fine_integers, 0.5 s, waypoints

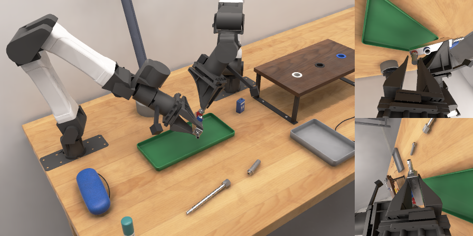R 302 -14 107, 53 64 -56, -17 -57 -81, 22. L 242 59 128, -17 -56 -81, 44 -78 45, 27. Camera 997 -481 767, -70 41 -59, 54 84 -5
30150,-1449,10685,-21546,5017,-5316,2158,24212,5857,12761,25095,5238,-3979,2669

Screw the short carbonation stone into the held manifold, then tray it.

30151,-1450,10685,-21547,5012,-5306,1151,24110,5917,12696,22798,13606,-6349,2652
